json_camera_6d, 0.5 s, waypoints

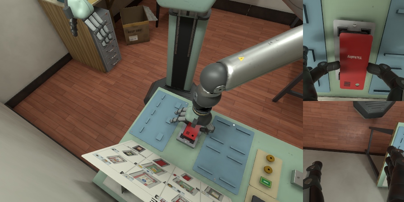R -241 -255 625, 5 54 84, 93 28 -23, 126, tips 0 -75 145, 23 74 147, 0 74 147, -23 74 147. L 176 107 662, 6 54 84, 85 41 -32, 46, tips 0 33 129, 23 -91 138, 0 -31 131, -23 -91 138. Base. Camera 660, -5 -54 -84
{"right": {"position": [-0.241, -0.255, 0.625], "rotation": [0.361, -0.793, 0.492, 0.931, 0.279, -0.234], "gripper": 0.126, "thumb": [0.000, -0.075, 0.145], "index": [0.023, 0.074, 0.147], "middle": [0.000, 0.074, 0.147], "ring": [-0.023, 0.074, 0.147]}, "left": {"position": [0.176, 0.107, 0.662], "rotation": [0.516, -0.736, 0.438, 0.855, 0.409, -0.320], "gripper": 0.046, "thumb": [0.000, 0.033, 0.129], "index": [0.023, -0.091, 0.138], "middle": [0.000, -0.031, 0.131], "ring": [-0.023, -0.091, 0.138]}, "base": [0.000, 0.000, 0.000]}

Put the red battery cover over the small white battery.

{"right": {"position": [-0.240, -0.255, 0.625], "rotation": [0.361, -0.793, 0.492, 0.931, 0.278, -0.234], "gripper": 0.126, "thumb": [0.000, -0.075, 0.145], "index": [0.023, 0.074, 0.147], "middle": [0.000, 0.074, 0.147], "ring": [-0.023, 0.074, 0.147]}, "left": {"position": [0.174, 0.110, 0.673], "rotation": [0.516, -0.736, 0.439, 0.855, 0.412, -0.313], "gripper": 0.031, "thumb": [0.000, 0.031, 0.128], "index": [0.023, -0.091, 0.138], "middle": [0.000, -0.028, 0.130], "ring": [-0.023, -0.091, 0.138]}, "base": [0.000, 0.000, 0.000]}
